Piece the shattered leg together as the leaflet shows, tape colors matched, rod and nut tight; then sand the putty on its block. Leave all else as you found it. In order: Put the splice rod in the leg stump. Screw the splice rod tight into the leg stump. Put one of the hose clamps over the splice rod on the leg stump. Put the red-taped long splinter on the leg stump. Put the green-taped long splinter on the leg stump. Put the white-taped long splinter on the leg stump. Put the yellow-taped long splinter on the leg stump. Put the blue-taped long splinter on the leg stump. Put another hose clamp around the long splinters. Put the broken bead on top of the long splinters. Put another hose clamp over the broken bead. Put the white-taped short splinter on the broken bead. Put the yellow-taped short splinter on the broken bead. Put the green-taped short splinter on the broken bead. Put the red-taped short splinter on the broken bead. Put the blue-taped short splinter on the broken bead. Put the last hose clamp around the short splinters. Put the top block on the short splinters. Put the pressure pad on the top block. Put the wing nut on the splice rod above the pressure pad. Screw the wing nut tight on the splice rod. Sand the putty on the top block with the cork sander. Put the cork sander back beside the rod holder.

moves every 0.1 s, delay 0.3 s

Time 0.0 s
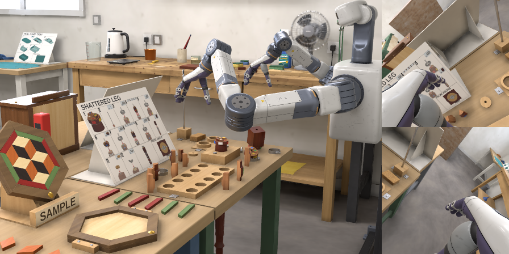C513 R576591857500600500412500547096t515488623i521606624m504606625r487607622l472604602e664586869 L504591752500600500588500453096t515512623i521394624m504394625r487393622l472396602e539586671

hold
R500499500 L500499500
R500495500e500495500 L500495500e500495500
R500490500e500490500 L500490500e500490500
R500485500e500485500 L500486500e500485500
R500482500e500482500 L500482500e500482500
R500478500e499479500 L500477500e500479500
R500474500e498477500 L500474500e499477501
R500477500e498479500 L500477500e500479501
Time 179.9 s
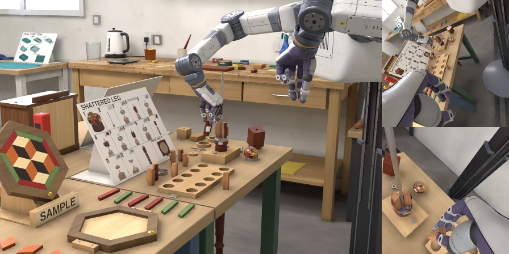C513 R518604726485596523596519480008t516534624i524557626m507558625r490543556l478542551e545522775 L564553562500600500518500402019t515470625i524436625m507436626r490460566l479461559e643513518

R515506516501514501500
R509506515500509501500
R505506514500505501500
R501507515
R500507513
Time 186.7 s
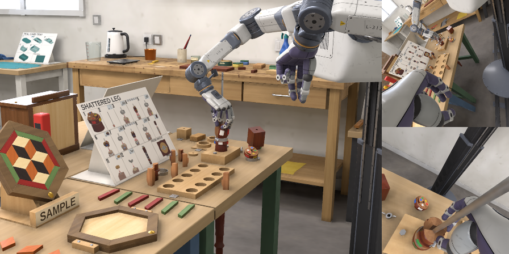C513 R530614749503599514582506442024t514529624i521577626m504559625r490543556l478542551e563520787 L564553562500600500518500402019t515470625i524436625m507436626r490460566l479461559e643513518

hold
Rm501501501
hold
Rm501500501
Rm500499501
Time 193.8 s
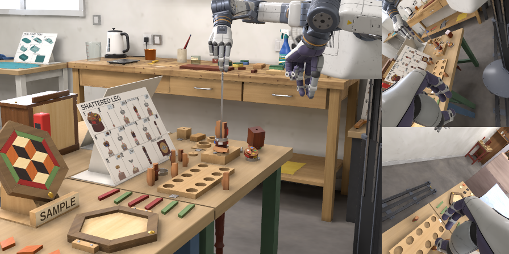C513 R530553704500600500489500401030t514526625i521578626m504563626r490543556l478542551e564509800 L574553580500600500518500402019t515470625i524436625m507436626r490460566l479461559e651512534

B459451501
B458449500
B456448500
B455447500
B455446500
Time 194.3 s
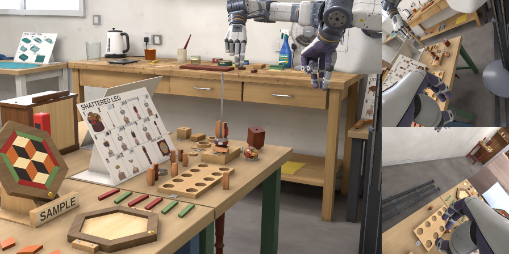C513 R546553733500600500489500401030t514526625i521578626m504563626r490543556l478542551e579509828 L590553610500600500518500402019t515470625i524436625m507436626r490460566l479461559e667512562

B456446500
B456447500
B457449500
B458450500
B460453500
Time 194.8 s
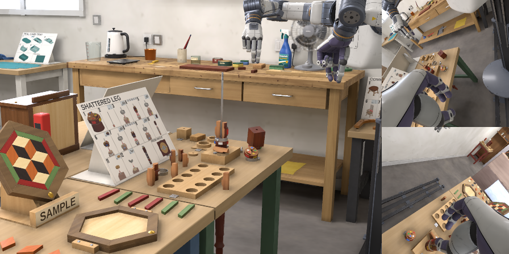C513 R564553768500600500489500401030t514526625i521578626m504563626r490543556l478542551e597509862 L608553644500600500518500402019t515470625i524436625m507436626r490460566l479461559e685512597

B464457500
B467460500
B470464500
B474468500
B477473501
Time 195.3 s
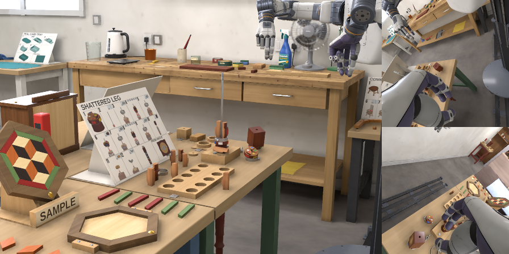C513 R581552798500600500489500401030t514526625i521578626m504563626r490543556l478542551e614509893 L624552674500600500518500402019t515470625i524436625m507436626r490460566l479461559e701512628

B481478501
B486483500
B491489500
B496494500
B499499495
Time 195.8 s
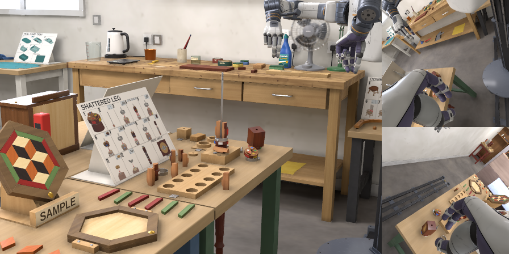C513 R590552816500600500489500401030t514526625i521578626m504563626r490543556l478542551e624509912 L634552692500600500518500402019t515470625i524436625m507436626r490460566l479461559e712512647

B500501482
B500500465
B500500450
B500500440
B500499435
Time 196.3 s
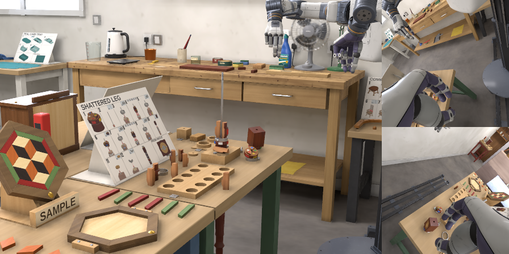C513 R592553821500600500485500401030t514526625i521578626m504563626r490543556l478542551e628509917 L631553696500600500514500401019t515470625i524436625m507436626r490460566l479461559e710512650

B500499437
B499500442
B499500453
B500500468
B501500485
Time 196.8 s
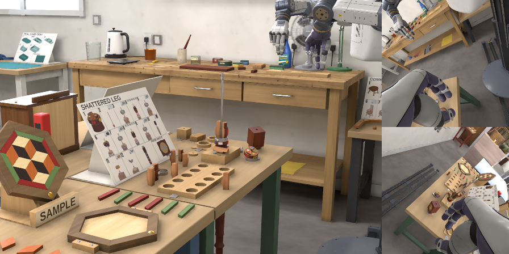C513 R601553846500600500463500407030t514526625i521578626m504563626r490543556l478542551e658509930 L611553715500600500491500400019t515470625i524436625m507436626r490460566l479461559e679512651

hold
hold
hold
hold
hold
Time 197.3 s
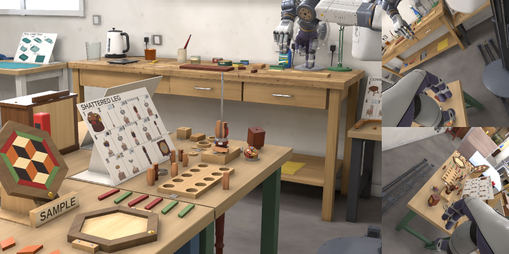C513 R606553853500600500456500410030t514526625i521578626m504563626r490543556l478542551e672509933 L605553722500600500483500401019t515470625i524436625m507436626r490460566l479461559e664512654

hold
hold
hold
hold
hold
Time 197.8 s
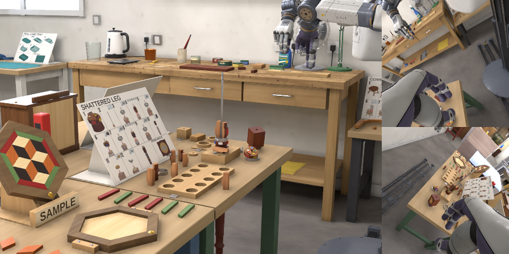C513 R606553853500600500456500410030t514526625i521578626m504563626r490543556l478542551e672509933 L605553722500600500483500401019t515470625i524436625m507436626r490460566l479461559e664512654

Li500499501
Lt500507501i499490502m499506495
Lt500521502i497476502m498518480
Lt500534500i494467499m499519464
Lt500533497i495470496m502513462
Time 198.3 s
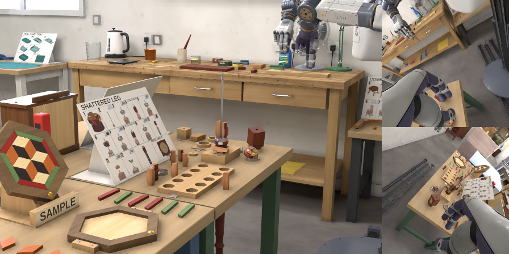C513 R606553853500600500456500410030t514526625i521578626m504563626r490543556l478542551e672509933 L605553722500600500483500401020t515471625i524435626m506436625r490460566l479461559e664512654

Lt501522496i495482496m501502472
Lm500500486
Lm500499494
Lt500501500
Lm500500499
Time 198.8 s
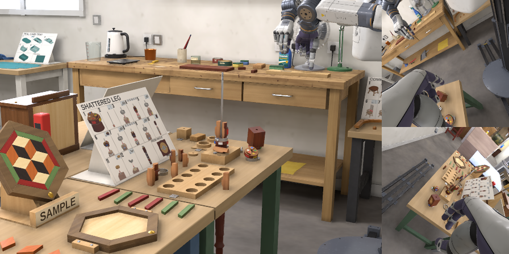C513 R606553853500600500456500410030t514526625i521578626m504563626r490543556l478542551e672509933 L605553722500600500483500401070t515510623i517395624m506457578r490460566l479461559e664512654

Lt500494501i500503501
R501500506 L493499500500498500500t500488502i499512502
R502500514 L484499500500496499500t500492501
R503500527 L472498501500494498500t500494500i500506500
R505500538 L461497501500491498500t500498500i500501500
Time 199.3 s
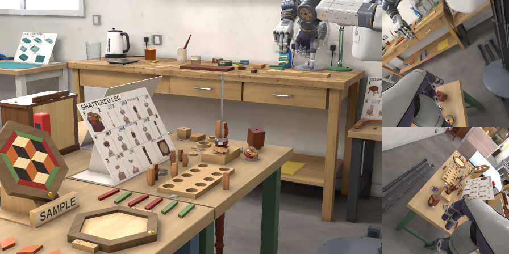C513 R606553853500600500456500410030t514526625i521578626m504563626r490543556l478542551e672509933 L605553722500600500483500401067t515509624i516396624m506456574r490460566l479461559e664512654

R506500543 L452495501499488498500t500493501i500506501m500500498r500500499l500500499
R506500543 L447495500499487497500t500498500i500502500m501500500r499500500l500500501
R505500539 L446495500500487497500t500495500i500505500m500500499r500500499l500500499
R504500534 L445496500500487498500t500494500i500506500m500500497r500500497l501500497e462489515
R504500527 L446498501500487498500t500503500i500497500m500500501r500500501l501500500e465488516
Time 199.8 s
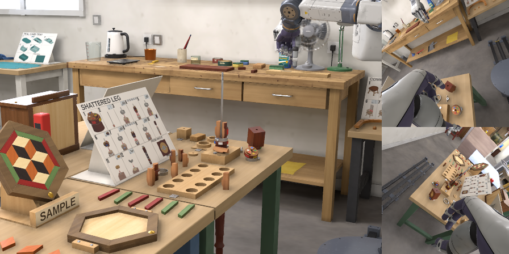C513 R609552870500600500456500410030t514526625i521578626m504563626r490543556l478542551e684510935 L587551722504600500499500400051t515498625i515409626m506456573r490460565l478461559e652508656

R503501522 L446501502500486498500m500500502e465491518
R503501517 L450512505501485497500r500500502l500500502e467494519
R502500512 L455525507501484497500l500500501
R500500506 L465536510501484497500
L474545511501485498500
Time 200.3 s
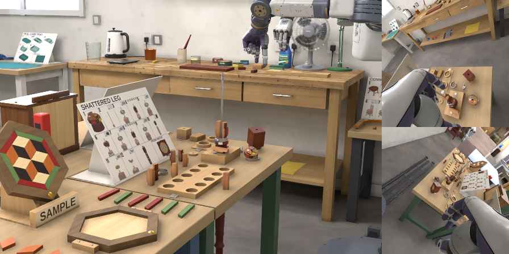C513 R611553885500600500456500410030t514526625i521578626m504563626r490543556l478542551e695510935 L559550723510600502523500403052t515499625i515407626m506456574r490460566l479461559e632503664

L482550512501486498500
L485551513501486498500
L487551514501486498500e486514510
L487552514501486499500e485514513
R500500500 L487552513502487499500
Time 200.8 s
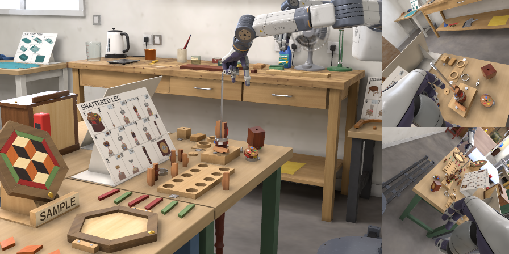C513 R611553887500600500456500410030t514526625i521578626m504563626r490543556l478542551e696510935 L544571729515599507548500412053t515500625i515407626m506456574r490460566l479461559e620507672

L487552513502487499500
L487552513502487498500
L487550513502487498500
L488547512502488499500e487524520
L489543511502489499500
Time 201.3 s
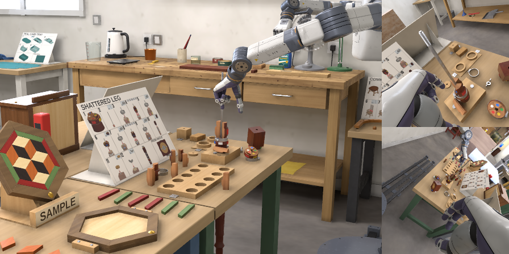C513 R611553887500600500456500410030t514526625i521578626m504563626r490543556l478542551e696510935 L536597736516598514567500426053t515500625i515407626m506456574r490460566l479461559e612516679

L491538509501490499500
L493532508501491500500
L496526505501494500500
L498522503
L499516501
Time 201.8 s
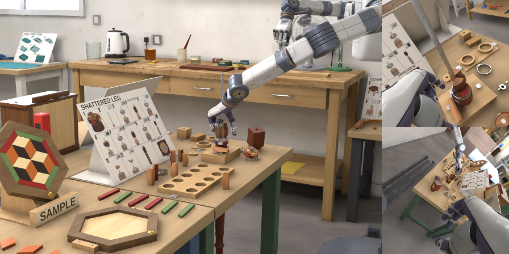C513 R611553887500600500456500410030t514526625i521578626m504563626r490543556l478542551e696510935 L531619742516597520580499441053t515500625i515407626m506456574r490460566l479461559e606529690

L500511501
L499505500500500501500
L500502500
hold
hold
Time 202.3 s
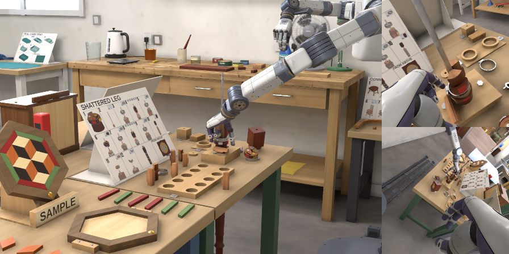C513 R611553887500600500456500410030t514526625i521578626m504563626r490543556l478542551e696510935 L530628743515597521582500443053t515500625i515407626m506456574r490460566l479461559e605538695

hold
Le502504499
Le505509498
Le507512498
Le508514498
Le508514499
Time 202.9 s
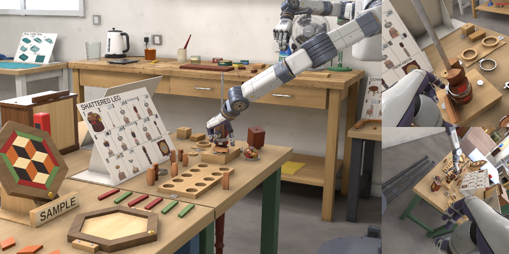C513 R611553887500600500456500410030t514526625i521578626m504563626r490543556l478542551e696510935 L529629743515597521582500443053t515500625i515407626m506456574r490460566l479461559e606539695

Le509515499
Le508515500
Le506513501
hold
hold
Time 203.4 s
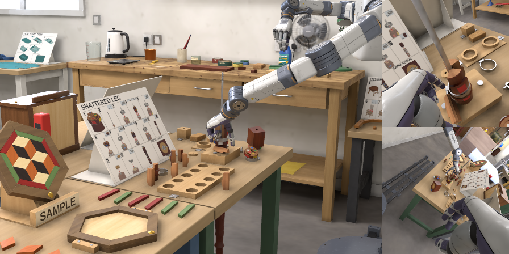C513 R611553887500600500456500410030t514526625i521578626m504563626r490543556l478542551e696510935 L529629743514597521582500443053t515500625i515407626m506456574r490460566l479461559e610545694

hold
L500493500
L500485500
L500476500
L500474500
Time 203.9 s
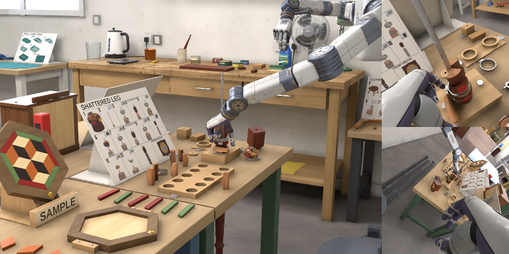C513 R611553887500600500456500410030t514526625i521578626m504563626r490543556l478542551e696510935 L530629743515597521582500443053t515500625i515407626m506456574r490460566l479461559e611549694

L500490500
L500513500
L500523500
L499519500
L500513500
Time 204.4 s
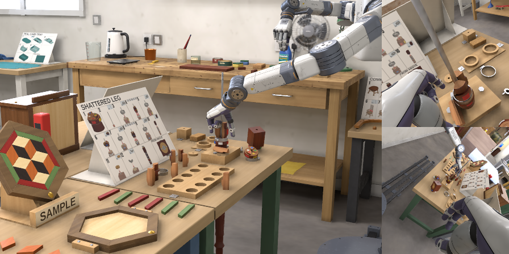C513 R611553887500600500456500410030t514526625i521578626m504563626r490543556l478542551e696510935 L529620743514597521582500443053t515500625i515407626m506456574r490460566l479461559e612544690

L501509500
L500504500
hold
hold
hold
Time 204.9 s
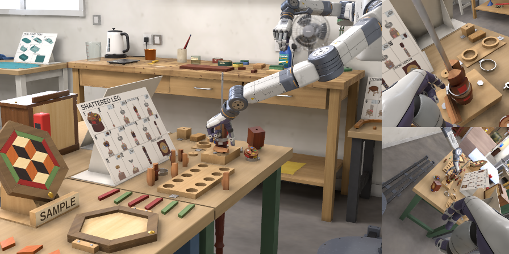C513 R611553887500600500456500410030t514526625i521578626m504563626r490543556l478542551e696510935 L530628743515597521582500443053t515500625i515407626m506456574r490460566l479461559e612549694

hold
L500505500
L499510500t500495500i500505500m500500498r500500499l500500499
L499512501t499500500i500500499m500500499r500500501l501500500
L499511500t500495500i500504500m500500499r500500499l500500499
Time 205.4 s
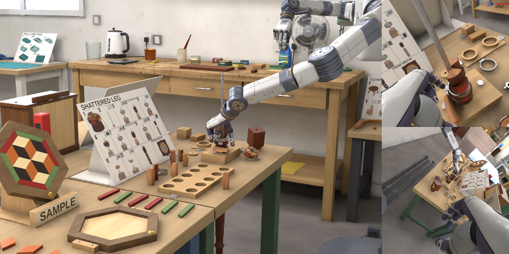C513 R611553887500600500456500410030t514526625i521578626m504563626r490543556l478542551e696510935 L529629743514597521582500443053t515500625i515407626m506456574r490460566l479461559e612550695

L500509500t500499500i500501500m500500501r500500501l500500501
L500507500t500494500i500506501m500500499r500500499l500500499
L500506500t500502500i500498500m500500501r500500501l500500501
L500506500
L500504500
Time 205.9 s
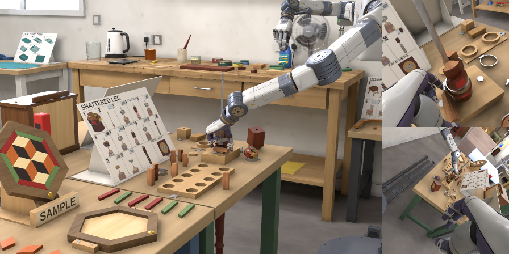C513 R611553887500600500456500410030t514526625i521578626m504563626r490543556l478542551e696510935 L529634743515597521582500443047t515496625i515411626m506456574r490460566l479461559e611552698

L500502500
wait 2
Lt500498500i500504500
hold
Lt500498500i500504500
Lt500498500i500504500
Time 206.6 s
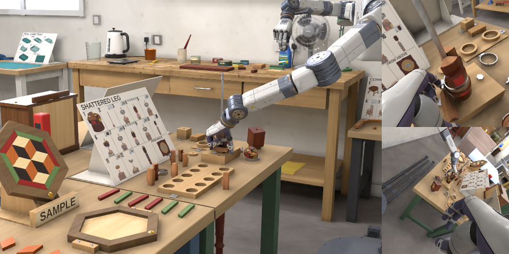C513 R611553887500600500456500410030t514526625i521578626m504563626r490543556l478542551e696510935 L529636743515597521582500443050t515498625i515409626m506456574r490460566l479461560e611554699

Lt500498500i500504500
Lt500498500i500504500
Lt500498500i500504500
Lt500498500i500504500
Lt500498500i500504500
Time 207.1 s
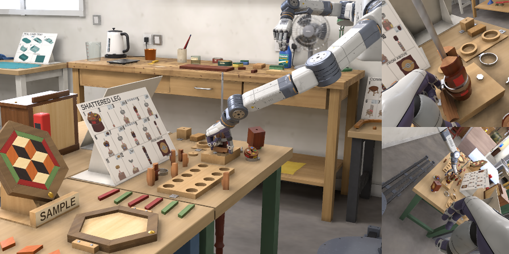C513 R611553887500600500456500410030t514526625i521578626m504563626r490543556l478542551e696510935 L529636743515597521582500443044t515495625i515415626m506456574r490460566l479461560e611554699

Lt500501500i500501500
Lt500496500i500505500m500500499r500500498l500500499
Lt500492500i500508499m500500497r500500497l501500497
Lr500500497
Lt500491500i501508499m500500497r500500497l501499497
Lm500500497r500500497l501500497
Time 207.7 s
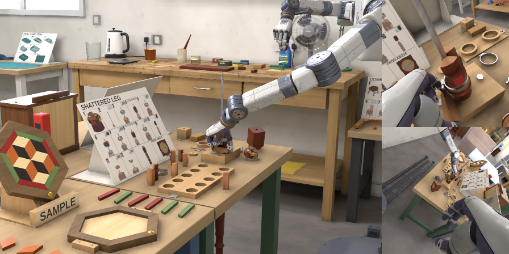C513 R611553887500600500456500410030t514526625i521578626m504563626r490543556l478542551e696510935 L529636743515597521582500443041t515494625i515419626m506456574r490460566l478461560e611554699

Lm500500497r500500497l500500498
Lm500500497r500500497l500500498
L500499500500499500500
L500497499500495500500m500500497r500499497l500499498
L500495498501491499500
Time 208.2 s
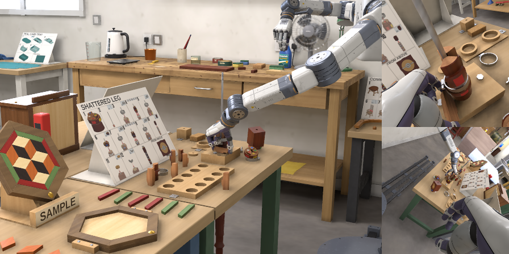C513 R611553887500600500456500410030t514526625i521578626m504563626r490543556l478542551e696510935 L529636743515597521582500443040t515493625i515420625m506456569r490460561l479461555e611554699

L500492496502486499500m500500497l500499498e503488483
L500491495502482499500r499499499
L500490493502479499500
L501491493502479499500m500499499r500499499l500499499
L502491493502480499500e503484485
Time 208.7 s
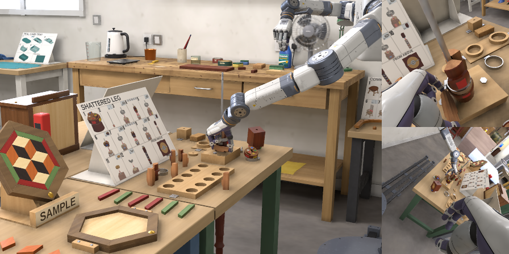C513 R611553887500600500456500410030t514526625i521578626m504563626r490543556l478542551e696510935 L529634742513596524589500454040t515493625i515420625m506456565r491459557l479459552e612551695

L504492495503481499500e509494486
L506493495503481500500t501491499r499498499e515506487
L508494495502479500500e520513488
L511495495502475500500
L513495495503473500500
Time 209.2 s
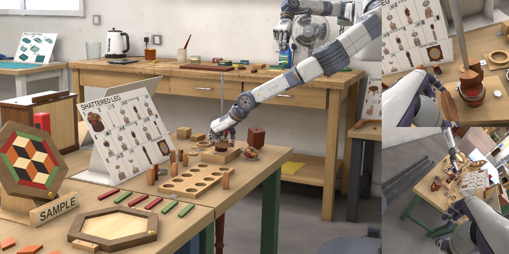C513 R611553887500600500456500410030t514526625i521578626m504563626r490543556l478542551e696510935 L529630739504595531599499488040t515493625i515420625m506455563r490458556l478458551e614543686

L514495495503474501500
L514495495503474501500
L514496495502474502500
L513498496502474502500
L513501496502474502500e506513506
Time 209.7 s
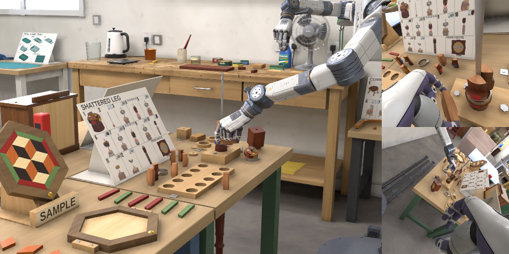C513 R611553887500600500456500410030t514526625i521578626m504563626r490543556l478542551e696510935 L535627737490594534595499530040t515493624i515420625m506455563r490457556l478458551e625551681

L512503496503474502500e503513509
L511504496502474502500e502515511
L510506496502474502500
L509508495502474502500
L509510495501474502500
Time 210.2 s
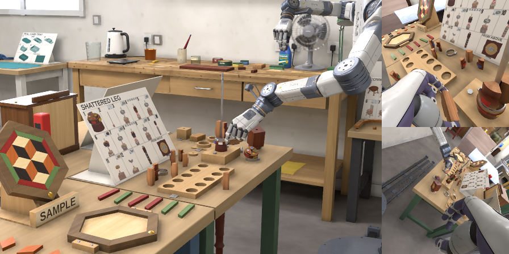C513 R611553887500600500456500410030t514526625i521578626m504563626r490543556l478542551e696510935 L541626734472591529571500570040t515493624i515420625m506455563r490457556l478458551e631558682

L508511495501474502500
L507512495501474502500e497516524
L506512494500474502500e495514525
L506512495500475503500e495514525
L506512495500475503500
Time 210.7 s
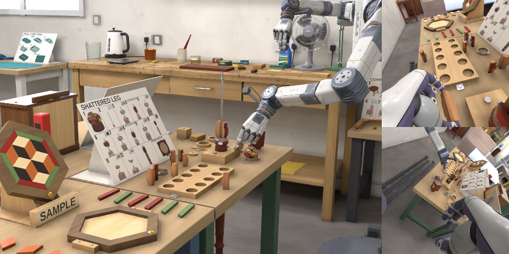C513 R611553887500600500456500410030t514526625i521578626m504563626r490543556l478542551e696510935 L546630731457589515532499595040t515493624i515420625m506455563r490457556l478458551e632568691

L505511496499477502500
L504509497499481502500
L503507498500485502500
L502507498500489501500
L501508498499494500500e501506513
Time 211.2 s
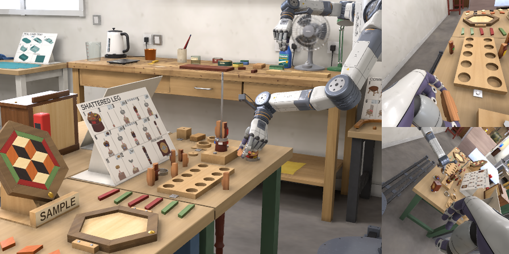C513 R611553887500600500456500410030t514526625i521578626m504563626r490543556l478542551e696510935 L548636727451587495488499599040t515493624i515420625m506455563r490457556l478458551e630575704

L501510499e504507510
L501512499500499500500e505506507
L500511500e502503505
L500509500
L500506500
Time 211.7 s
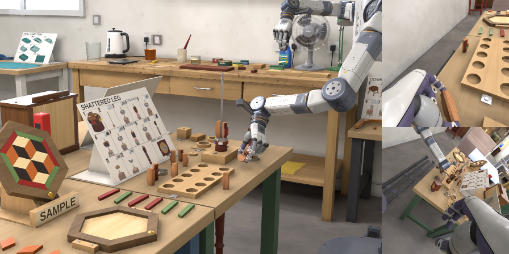C513 R611553887500600500456500410030t514526625i521578626m504563626r490543556l478542551e696510935 L549640726451586485471500596040t515493624i515420625m506455563r490457556l478458551e630578711

L500505500
L500504500
hold
hold
Lt500492500
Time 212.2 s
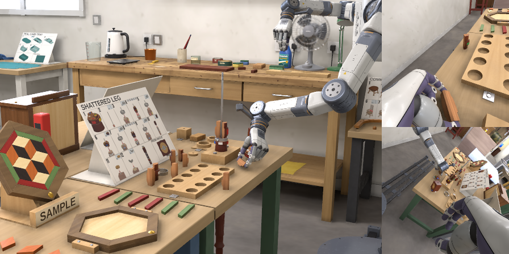C513 R611553887500600500456500410030t514526625i521578626m504563626r490543556l478542551e696510935 L549644726451586485471499596040t515493624i515420625m506455563r490457556l478458551e630579714

Lt500497500i500503500
Lt500501500i500499500
Lt500503500i500497500
Lt500504500i500496500
Lt500510500i500487500m500501504r500501502l500501501
Lt500505500i500489500m500500506r500502506l501502505
Lm500500506r500501504l500501504
Lt500498500i500499500m500500506r501503504l501502504
